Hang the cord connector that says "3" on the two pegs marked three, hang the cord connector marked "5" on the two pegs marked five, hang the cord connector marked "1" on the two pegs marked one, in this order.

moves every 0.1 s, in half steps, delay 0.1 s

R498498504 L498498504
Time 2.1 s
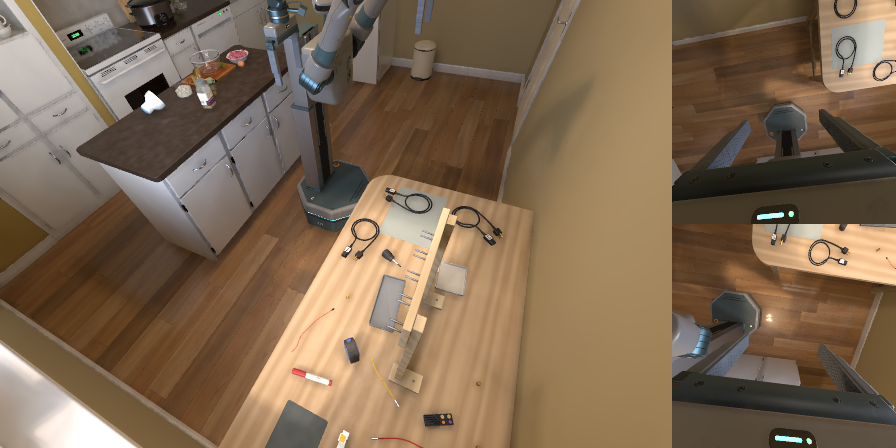C551 R450627528500600500456500410128e508578585 L581621602500600500456500410128e563584680

B501499500
B502495499
B504489497
B506483496
B508478495
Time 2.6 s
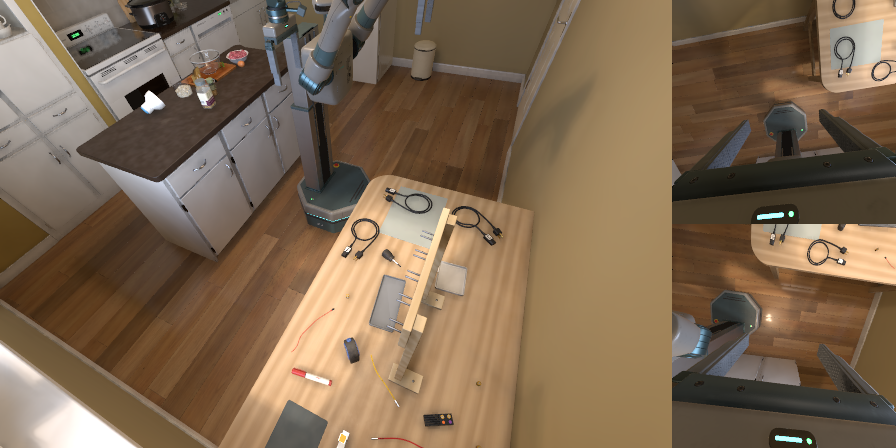C551 R449627526500600500456500410128e508578583 L581621599500600500456500410128e563584677

B509473493
B511468492
B513463491
B515458490
B517453488
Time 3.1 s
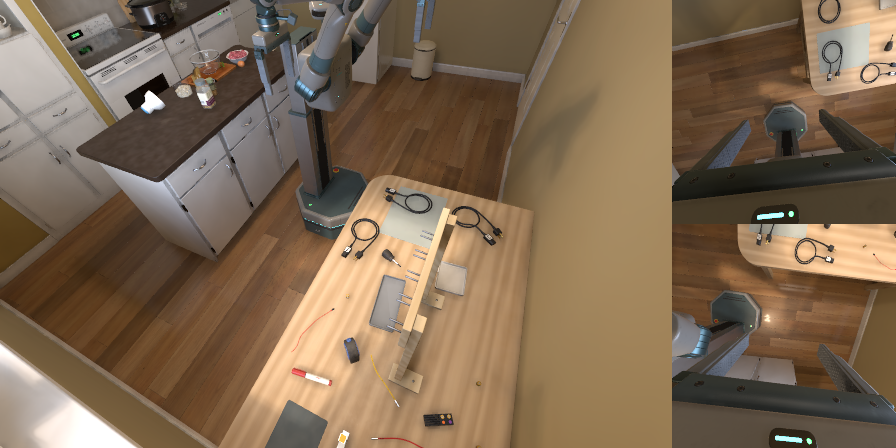C551 R443627509500600500453500412128e504578567 L577621579500600500453500412128e561584660

B518448487
B519444486
B520441485
B522438485
B523435484
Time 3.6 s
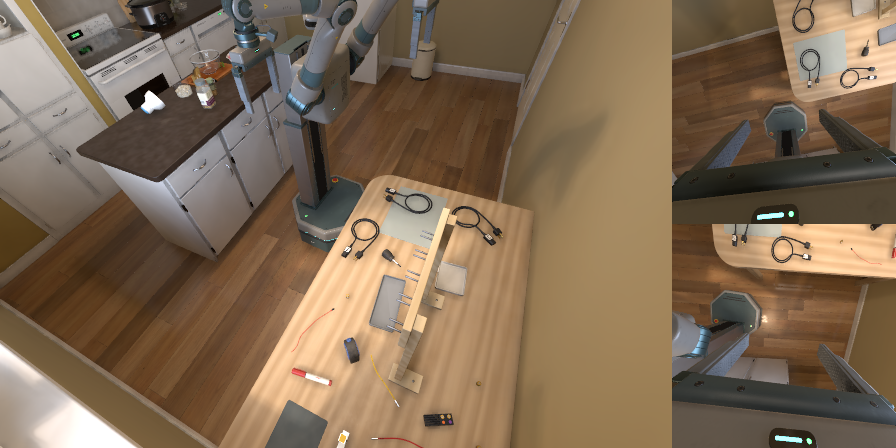C551 R431627481500600500449500414128e495578538 L568621545500600500449500414128e557584627

B523432483
B524430482
B525428482
B526427482
B526426482
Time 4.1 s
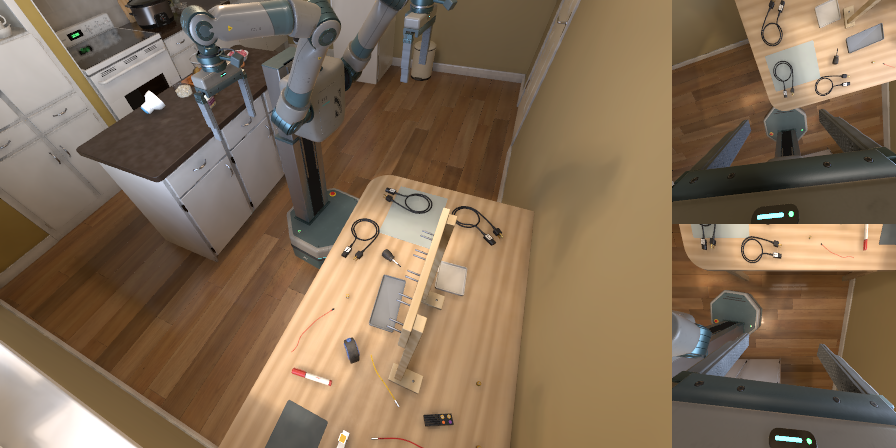C551 R414627447500600500444500417128e482578500 L555621502500600500444500417128e549584586

B526425482
B526425482
B525426481
B525426481
B525427482
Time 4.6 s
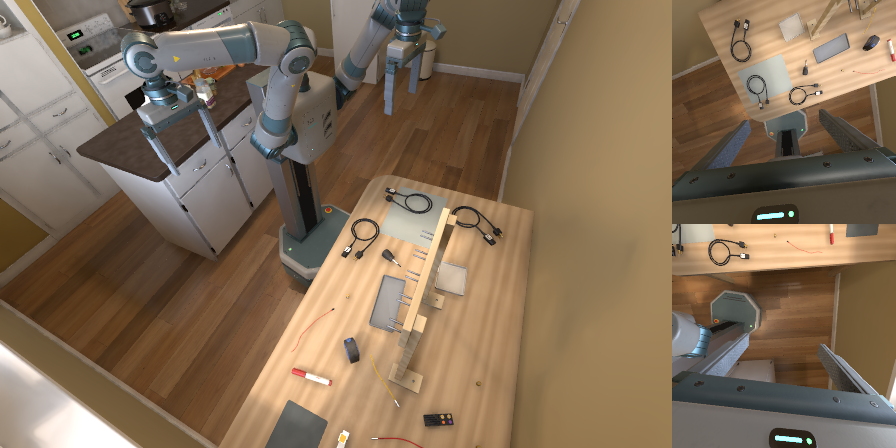C551 R394627411500600500439500421128e466578460 L538621457500600500438500421128e537584541

B525429483
B524431483
B523433483
B522435484
B521439485
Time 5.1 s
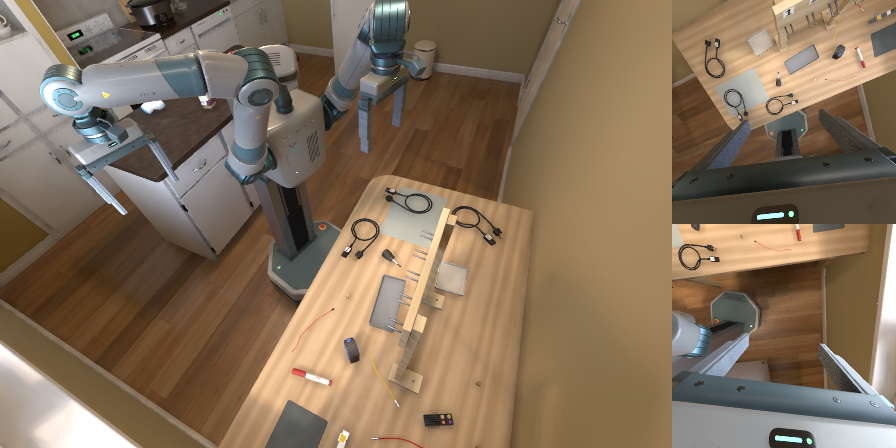C551 R376627382500600500434500425128e447578423 L522621419500600500434500425128e524583500

B520442486
B519447487
B518450488
B516455489
B514459490
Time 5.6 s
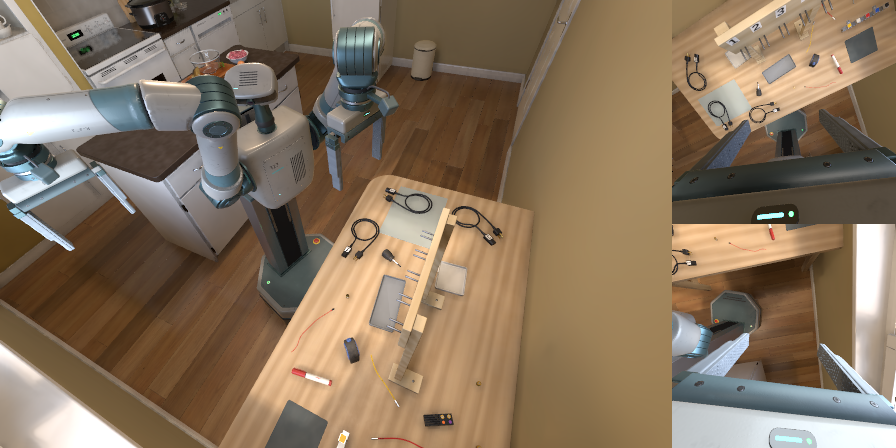C551 R357627357500600500431500428128e431578394 L505621387500600500431500428128e512583467

B512465491
B511469492
B509475493
B507480495
B505486496
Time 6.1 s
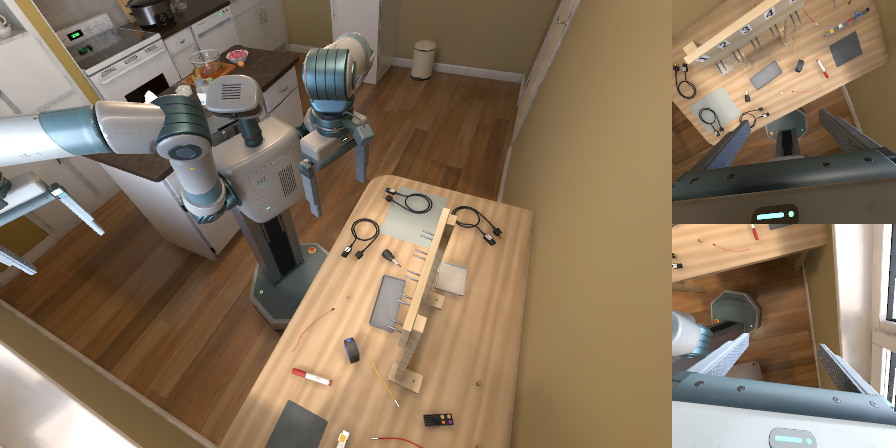C551 R344627341500600500428500430128e420578377 L493621366500600500428500430128e503583448

B504491498
hold
hold
hold
hold
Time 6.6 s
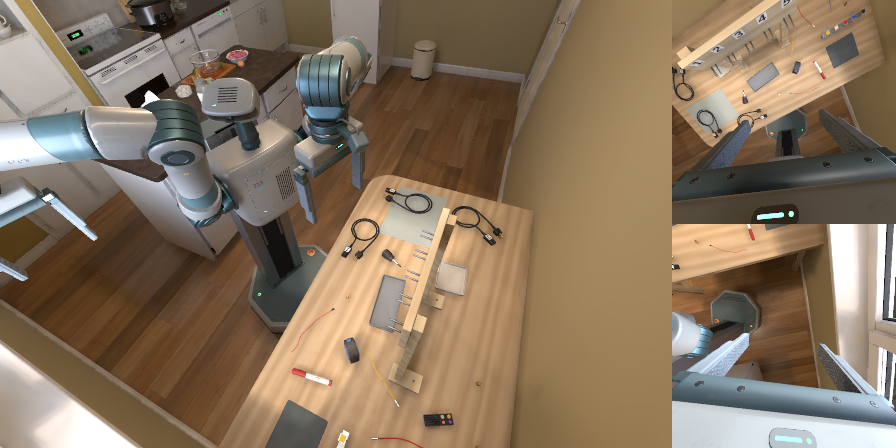C551 R343627339500600500428500431128e418578373 L492621363500600500428500431128e501583443

hold
hold
hold
hold
hold
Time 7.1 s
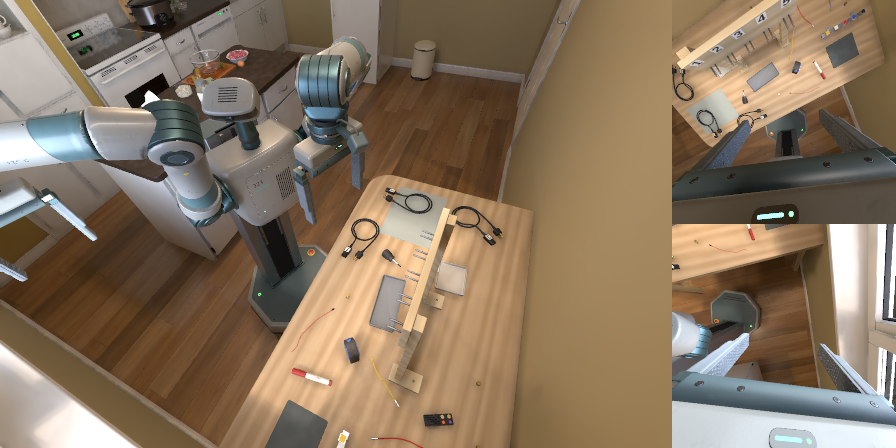C551 R342627338500600500428500431128e418578373 L492621363500600500428500431128e501584442

L518512519500502500494
L537526532500502500485
L562546550500504500500
L581556563500506500490e582502570
L592566572500506500500e588508580
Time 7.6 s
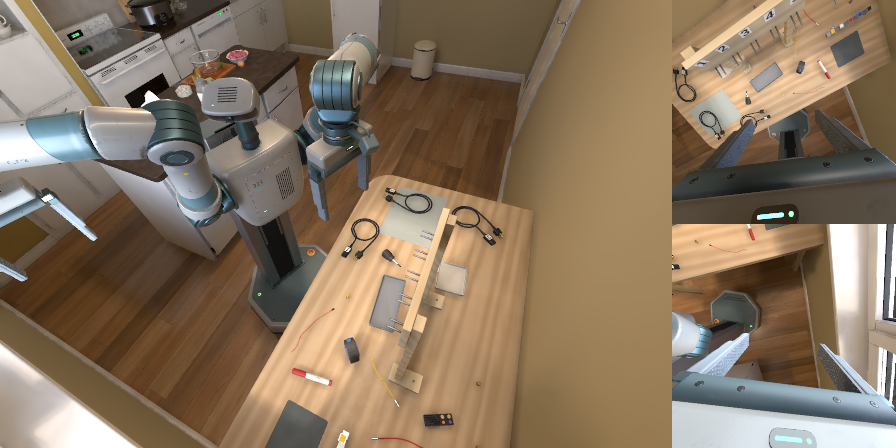C551 R342627338500600500428500431128e418578373 L498626368500600500427500432103e507583447

L597568575500506500491e586514581
L597570575500506500500e588522580
L599570574500508500491e585528577
L600572573500508500500e583534574
L600572573500508500492e579538572
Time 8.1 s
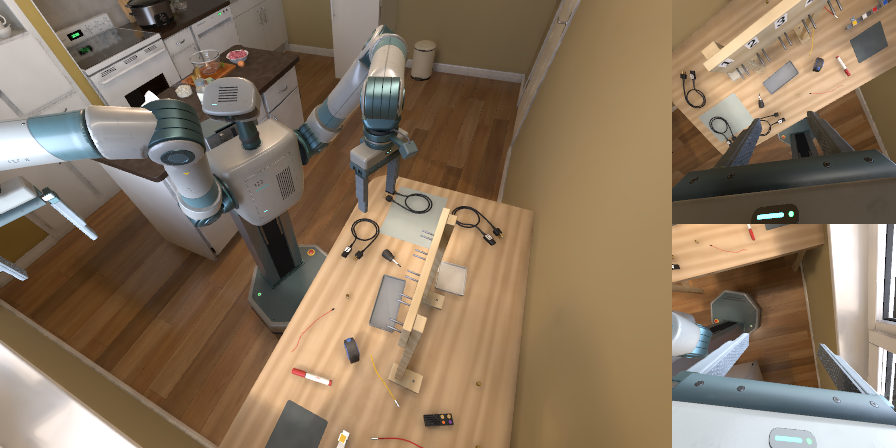C551 R343627339500600500428500431128e418578373 L519641382500600500424500435085e525586464

L602572571500506500500e575542570
L600572570500506500492e571544569
L600572570500506500500e567548564
L601572567500508500493e563552562
L602574566e560554559
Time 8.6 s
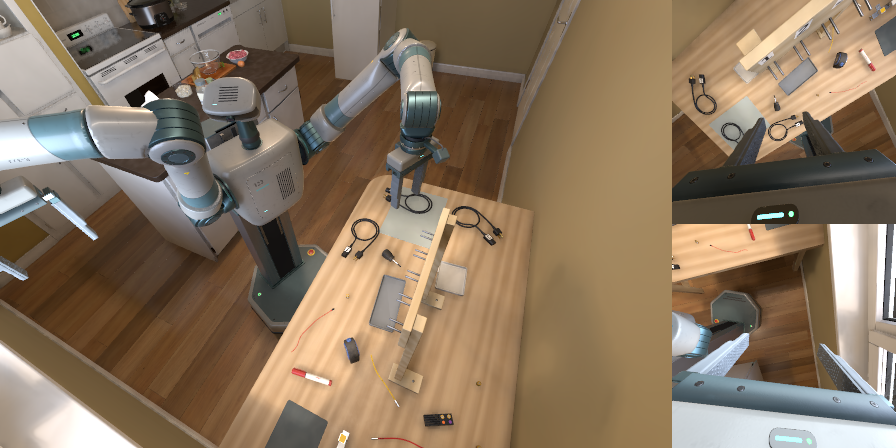C551 R343627339500600500428500431128e418578373 L540656395500600500421500439062e541594479

L604574565502506499494e556556555
L604574562502506499500e552558553
L604574562502508499495e548560551
L604576559500508500500e553572547
L604574556499508498496e554580543
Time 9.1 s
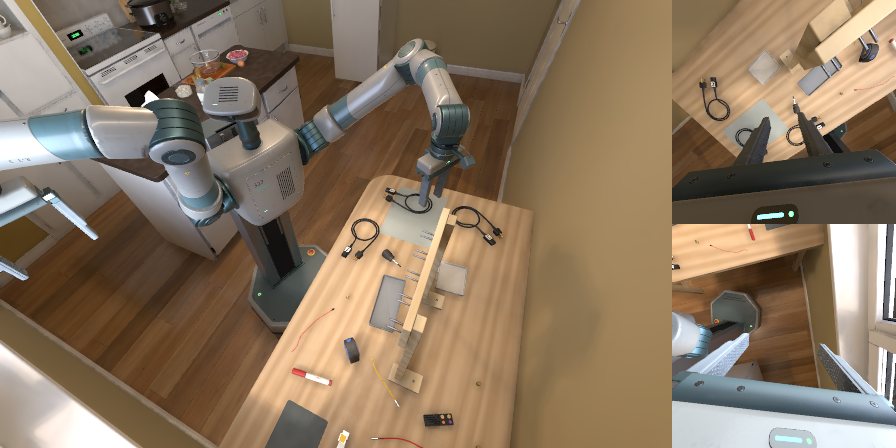C551 R343627339500600500428500431128e418578373 L560670406499600500418500443051e553606491

L606576555
L606576552500506497500
L608576551502506499500
L607576546502506499497
L608576542499506498500e533572514
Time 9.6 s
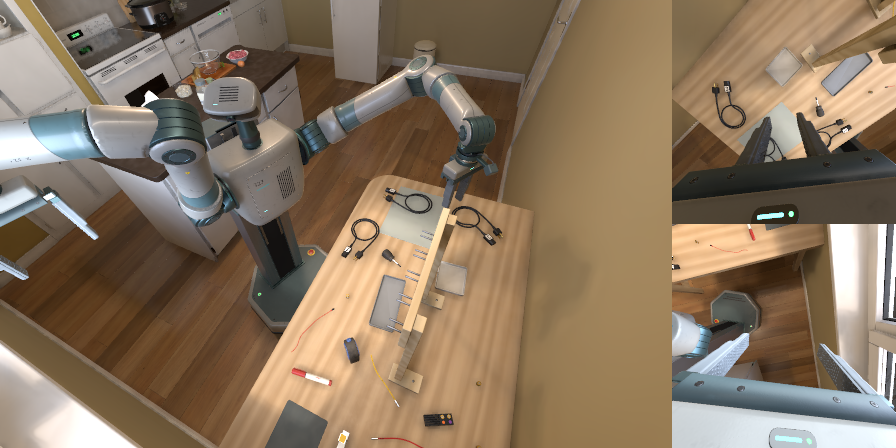C551 R343627339500600500428500431128e418578373 L584688418499600500415499447044e562621500

L609578539499506498500e530572508
L610578538499508498500e527566498
L609580537
L609580534500506497500
L608582532500506497500
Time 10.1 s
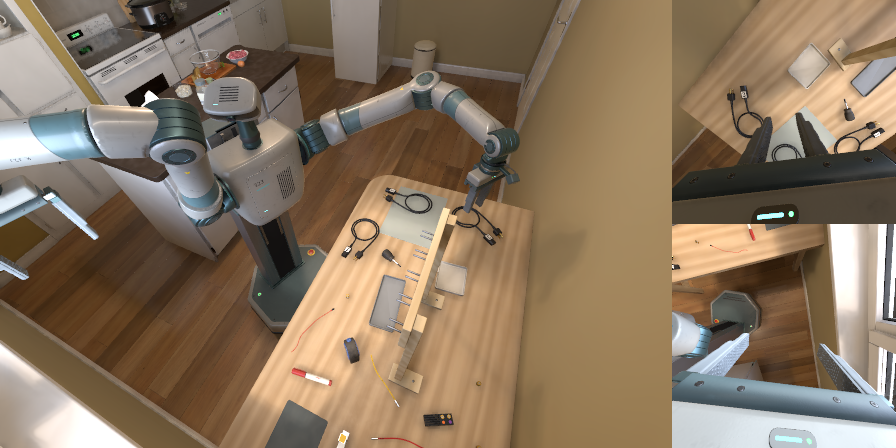C551 R343627339500600500428500431128e418578373 L607705426499600500413499451044e568635502

L605584532500508497500
L602588529
L597594528500506497500e516560450
L591600525500506497500e512566446
L576602522e512566443
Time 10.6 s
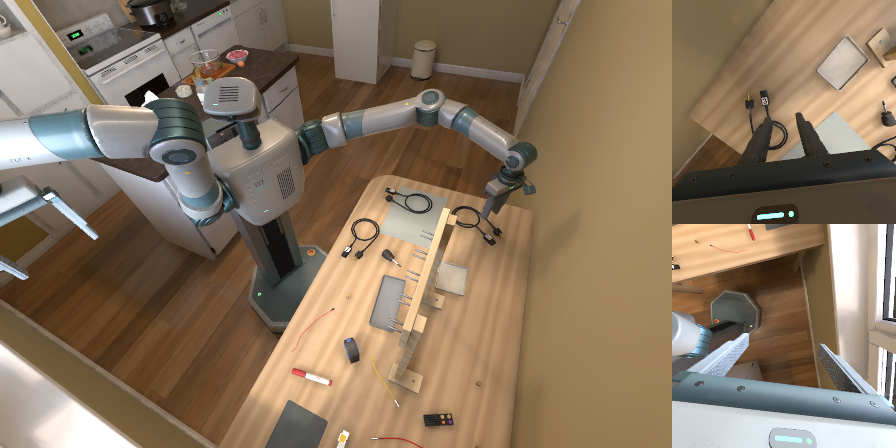C551 R343627339500600500428500431128e417578373 L629723432499600500411499455044e572647495

L558602517
L536588509
L515570503
L504542499
hold
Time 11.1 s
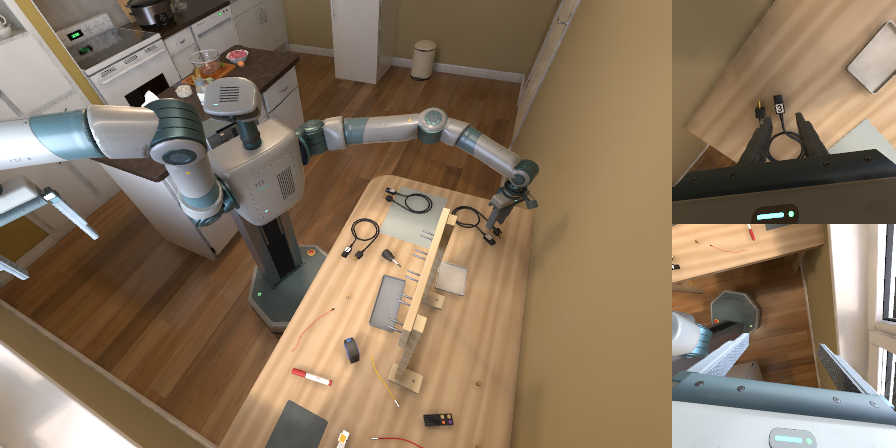C551 R343627339500600500428500431128e417578373 L639742434499600500410499457044e574660487

hold
hold
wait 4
L496496501
L493494501
hold
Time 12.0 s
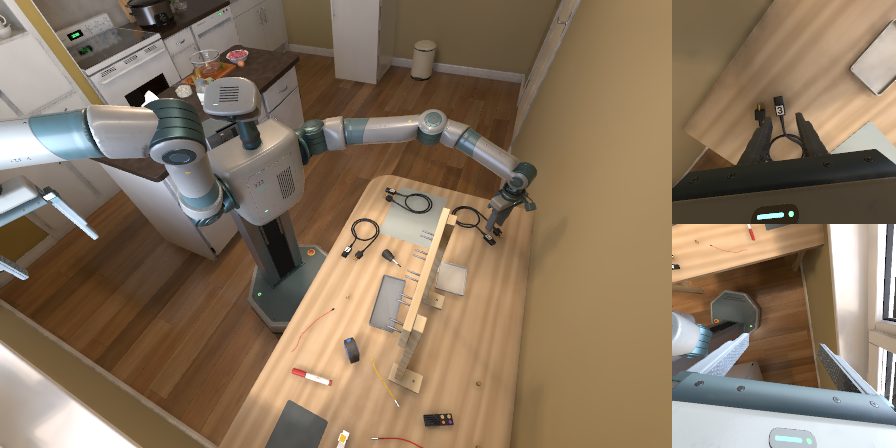C551 R343627339500600500428500431128e417578373 L640744434500600500410500457044e574661487

hold
hold
L501520502500502500496
L504544502500502500492
L505572503
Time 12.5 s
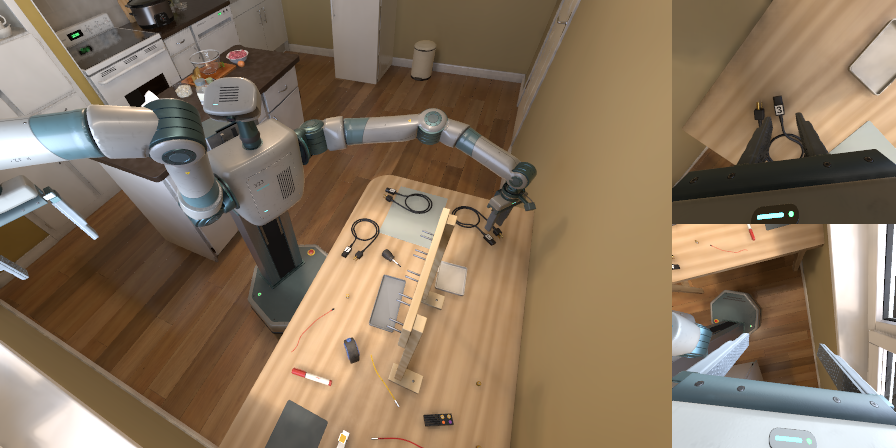C551 R343627339500600500428500431128e417578373 L639744434500600500410500457040e574661487

R497500500 L507582502499500498500
L505582503e501550476
L503574503e499544474
L500558503
L498542501
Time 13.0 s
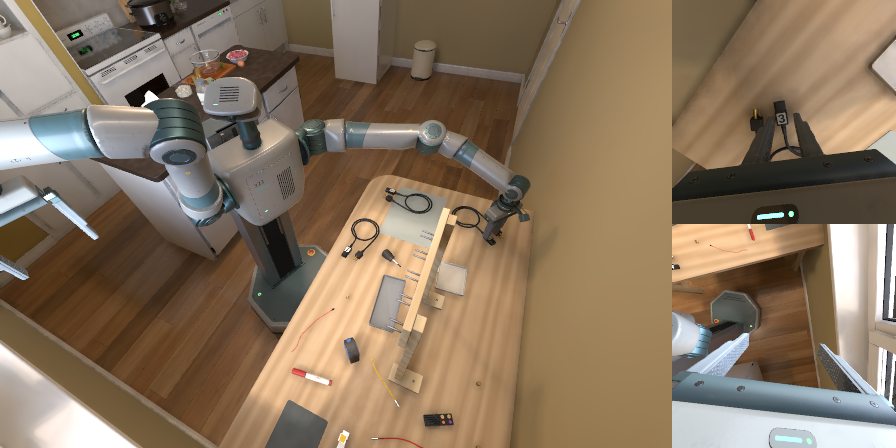C551 R343627339500600500428500431128e417578373 L641759435500600500410500457036e574671483

L497524500
hold
hold
L497498503500500500464
hold
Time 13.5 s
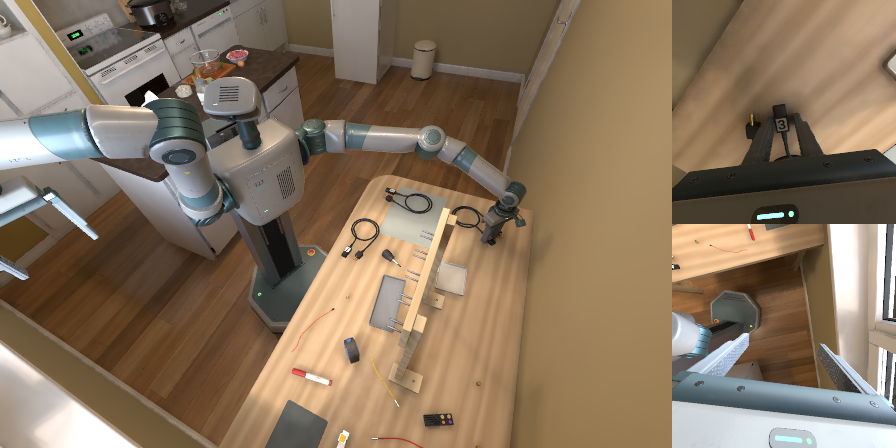C551 R343627339500600500428500431128e417578373 L641766435500600500410500457036e574674482

hold
hold
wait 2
L497470500499500498500
L497442500496500498500
L497410500495500497500
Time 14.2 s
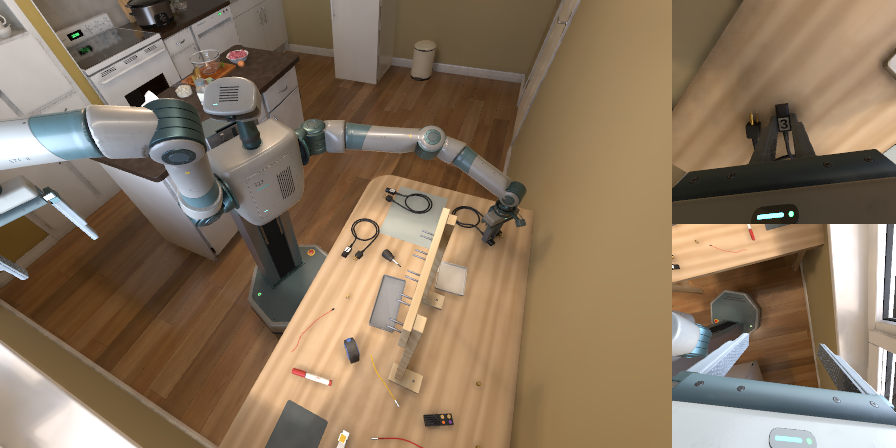C551 R343627339500600500428500431128e417578373 L641766435500600500410500457023e574674482

L497394500492500496500
L497384500491500495500e499434540
L497382500489500496500
L497380497488500495500
L497382497486500493500
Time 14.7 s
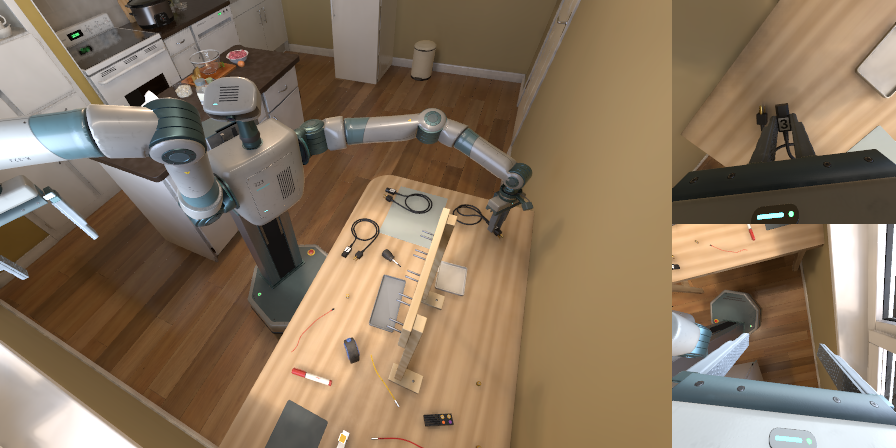C551 R343627339500600500428500431128e417578373 L641748435503600495410500457023e574661492

L499380496485500492500
L499380496482500491500e490452545
L500380494479500491500e488454544
L501380492478500490500
L501380492475500489500
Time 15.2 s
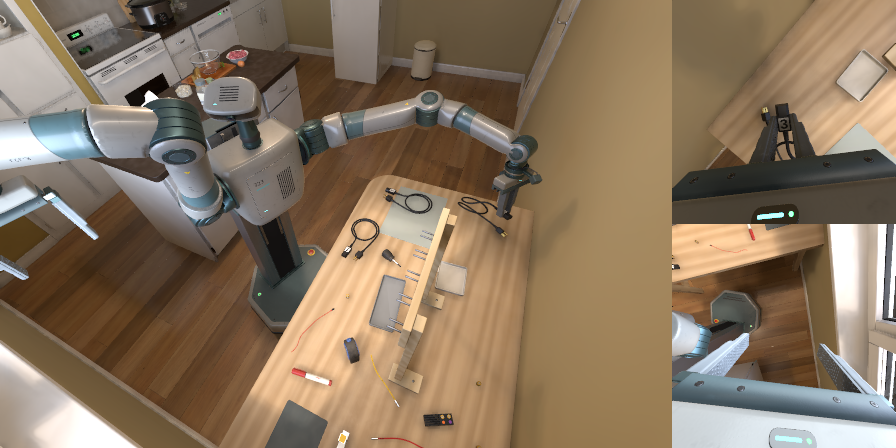C551 R343627339500600500428500431128e418578373 L642722434509598482410500457023e572651503

L502378490474500488500
L502378490473500486500e484474550
L501378489472500485500e484474547
L501378489472500485500e485476544
L501378489470500486500e487478537
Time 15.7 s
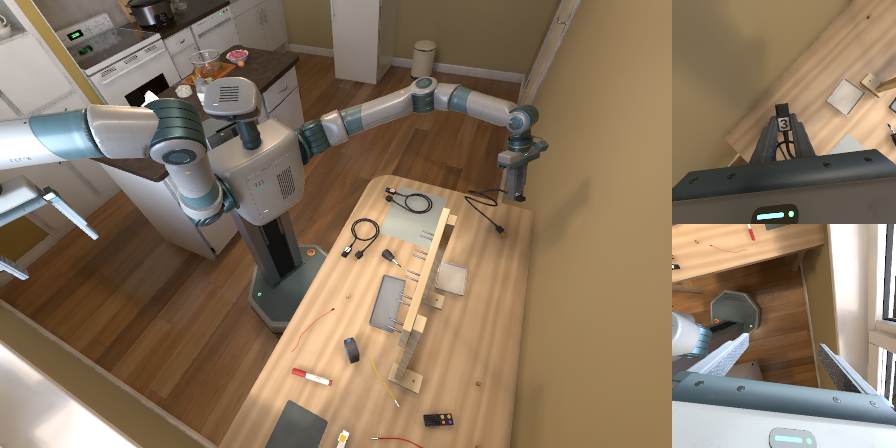C551 R343627339500600500428500431128e417578373 L643697432517592465410500457023e570644514

L504376489470500486500
L501376489470500486500
L501376489472500485500
L499376490472500485500
L488376489472500485500e488488529
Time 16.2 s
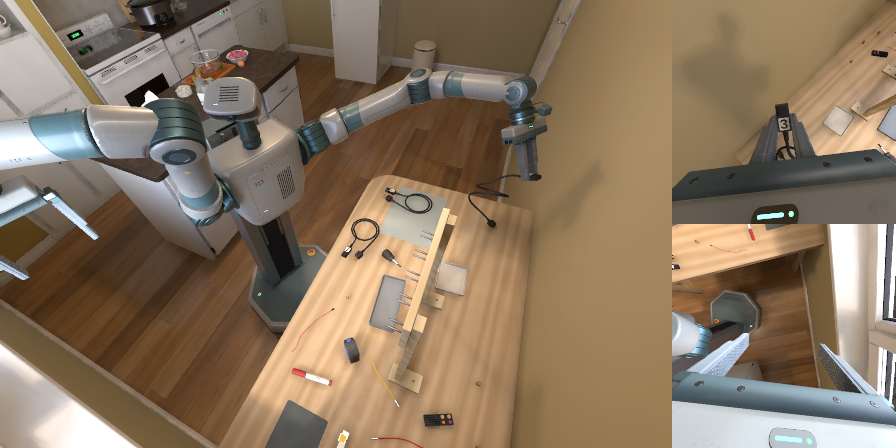C551 R343627339500600500428500431128e418578373 L644673429526580446410500457023e567641522

L474378491473500486500e484486534
L445388491477500488500e479488546
L417404491481500490500e477494553
L389428492488498495500e475502560
L369450493e475502557
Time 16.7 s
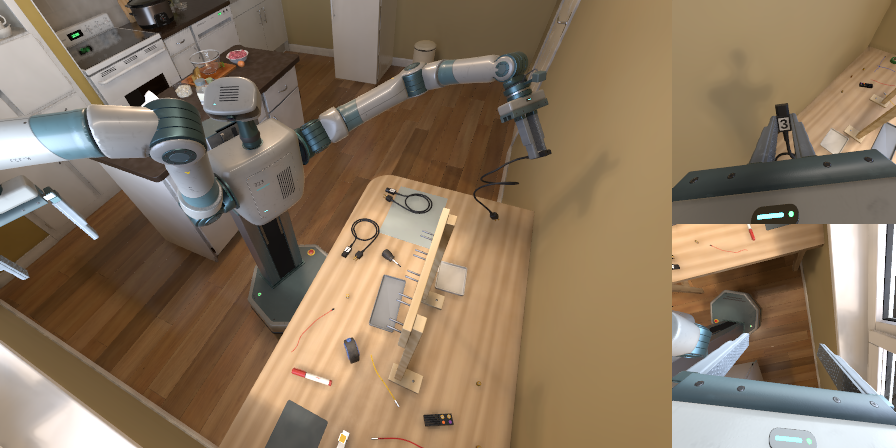C551 R343627339500600500428500431128e418578372 L638649427533567433410501456023e563639531

L359464493
L356470493500500500500
L355474489500498500500
L357474484498496501500
L359474478498494501500e486478509
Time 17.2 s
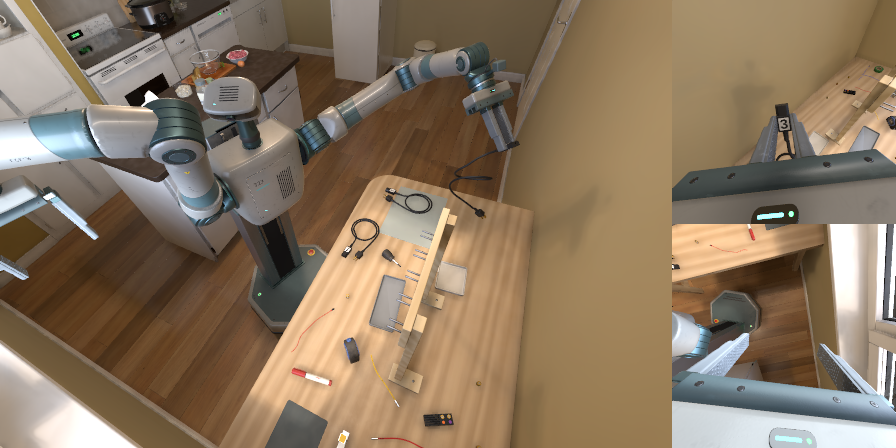C551 R343627339500600500428500431128e418578372 L610641426536563431411501455023e559639542

L359474469497492500500e487466500
L361476462496488498500e488454486
L365478454495486497500e491444474
L367478447495484497500e491432458
L372478440493484495500e488418445
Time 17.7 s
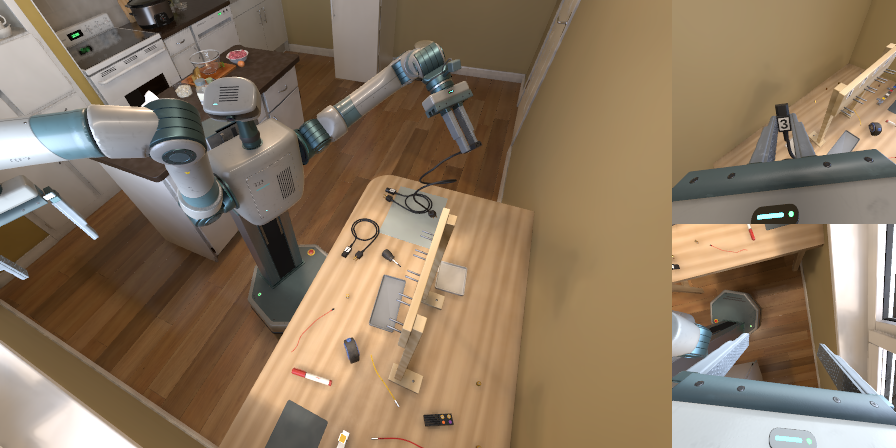C551 R343627339500600500428500431128e418578372 L582636420542561432415501448023e556633542

L375478435492480494500e484404428
L380478428489478493500e475392411
L383480423489476493500e467384392
L385482419489476491500e456380375
L391486414489476491500e444380359
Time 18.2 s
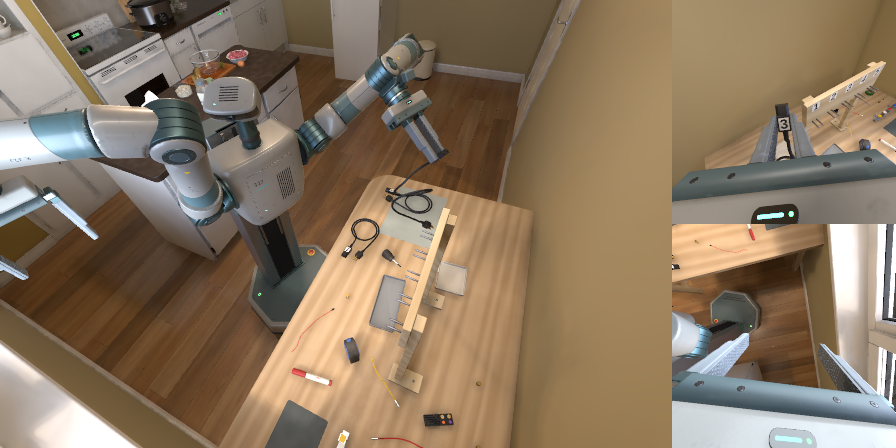C551 R343627339500600500428500431128e418578372 L557632407554555436423501436023e552613527

L397488409487474487500e432384343
L405492402486474486500e420394330
L411498397486474483500e408408319
L420504389485476479500e403428310
L432510385484476477500e399450305
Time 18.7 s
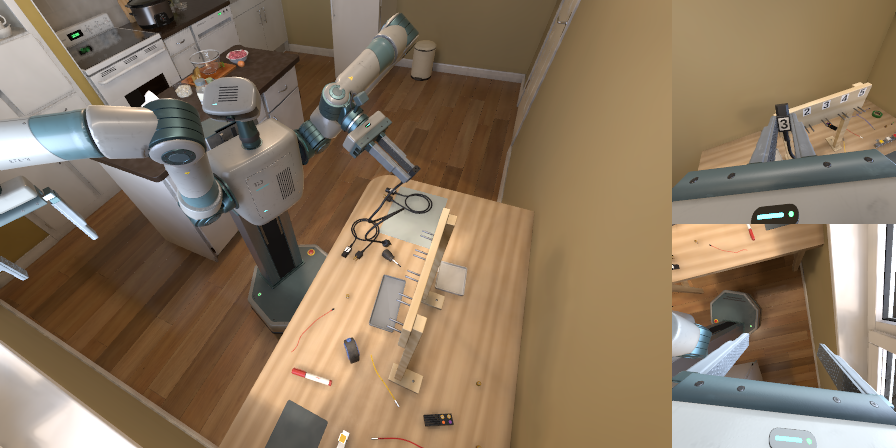C551 R343627339500600500428500431128e418578372 L537630388570544444437501422023e537589495

L448518379481478474500e401474304
L463526377481480471500e405498308
L476532381483484470500e415518324
L488534390484486472500
L496530412488490476500
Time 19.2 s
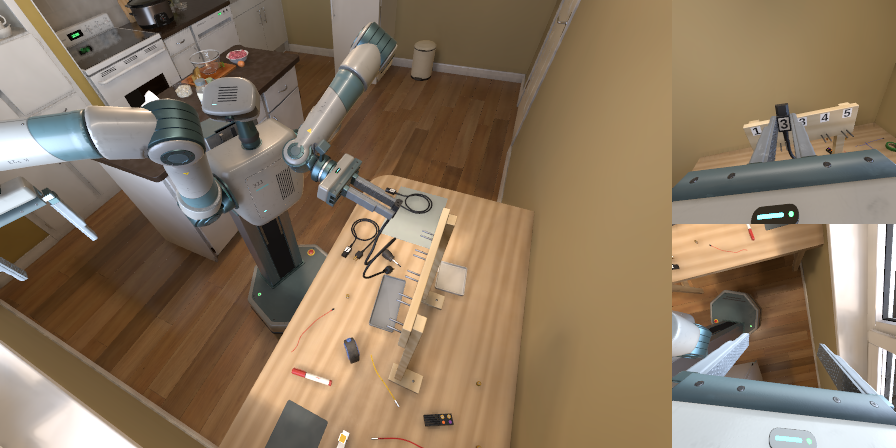C551 R342627338500600500428500431128e418578373 L526635363585524452451501413023e516583456

L502522433490492482500
L503512463493496488500
hold
hold
hold
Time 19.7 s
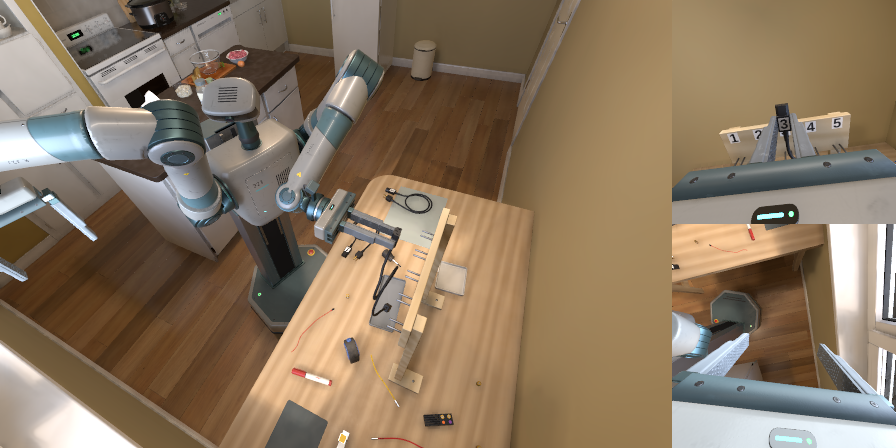C551 R343627338500600500428500431128e418578373 L525639349589510456456500410023e508589438

hold
hold
hold
hold
L502498506
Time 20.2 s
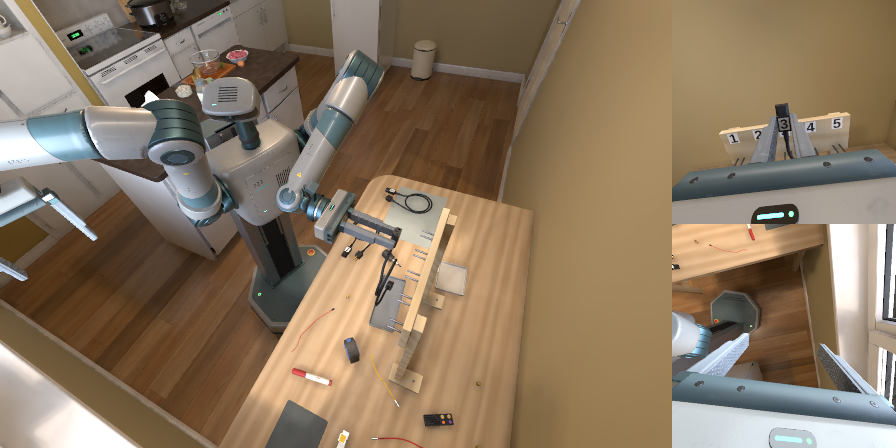C551 R342627338500600500428500431128e418578373 L525639349589510456456500410023e508589438

L504500507
hold
hold
hold
hold
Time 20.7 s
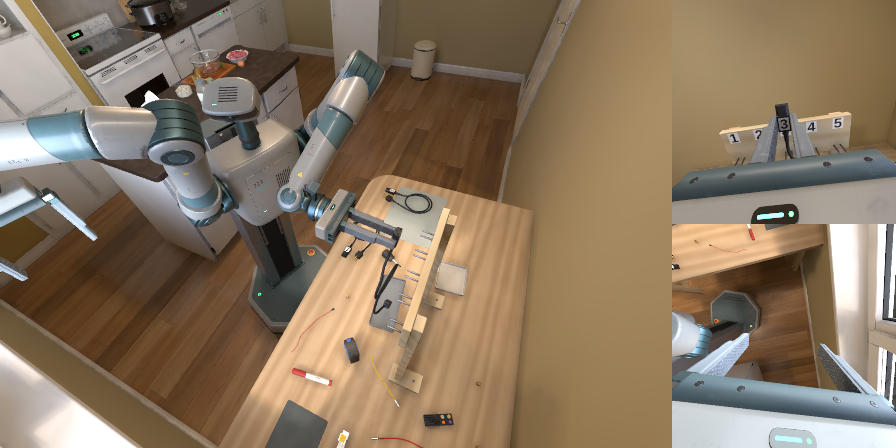C551 R343627339500600500428500431128e418578373 L526640349589510456456500410023e508589438

hold
hold
hold
hold
hold
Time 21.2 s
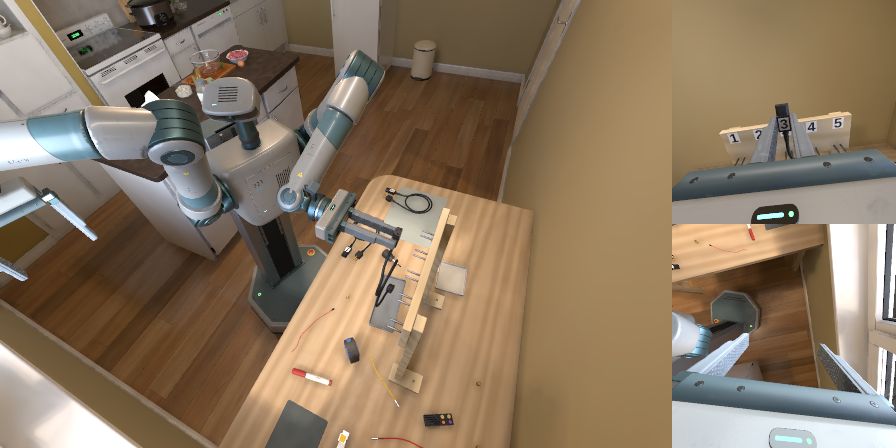C551 R343627339500600500428500431128e418578373 L526640349589510456456500410023e508590438

hold
hold
hold
hold
hold
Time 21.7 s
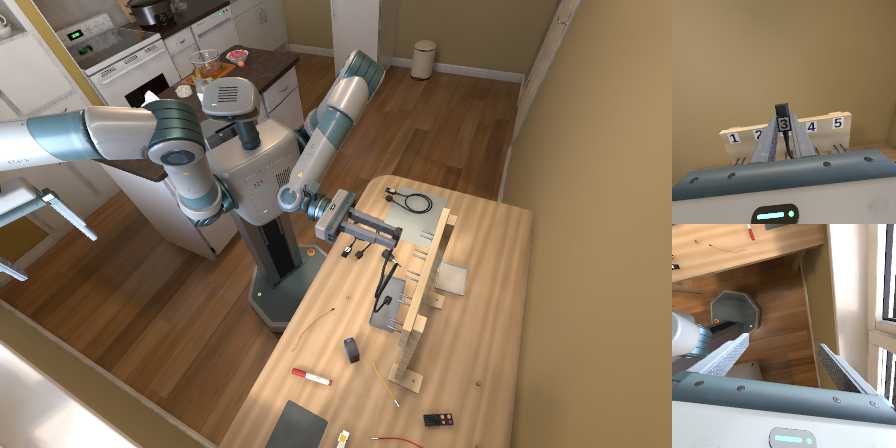C551 R343627339500600500428500431128e418578373 L526640349589510456456500410023e508590438

hold
hold
hold
hold
hold
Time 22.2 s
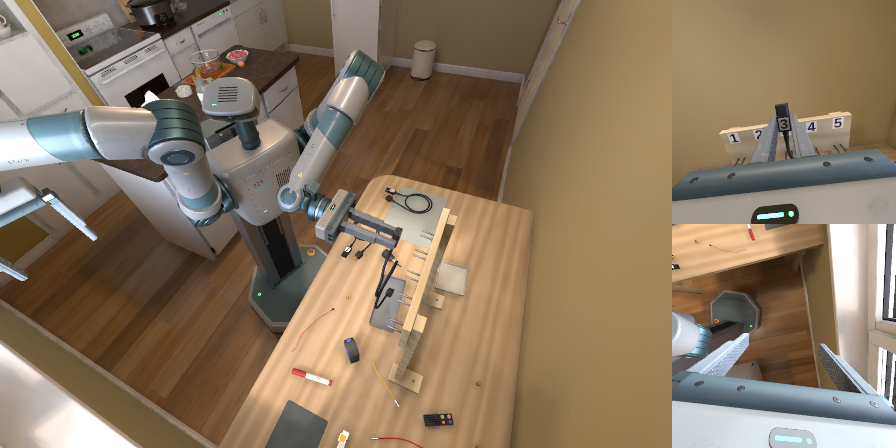C551 R343627339500600500428500431128e418578373 L526640349589510456456500410023e508590438

hold
hold
hold
hold
hold
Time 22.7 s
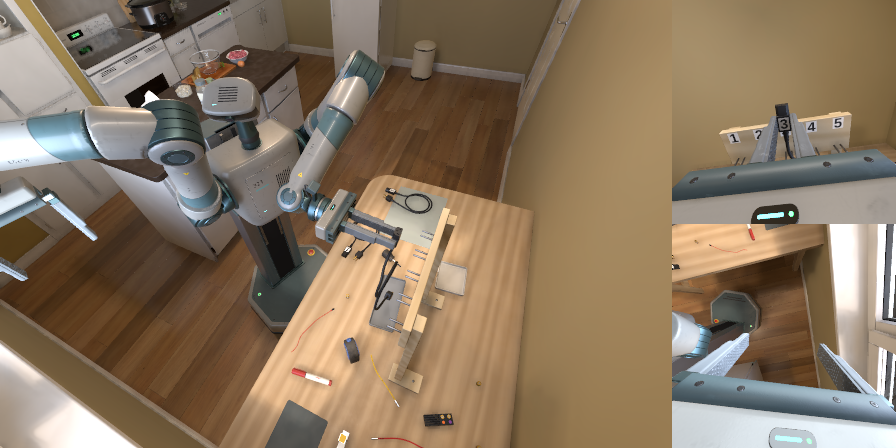C551 R343627339500600500428500431128e418578373 L526640349589510456456500410023e508589438

hold
hold
hold
hold
hold
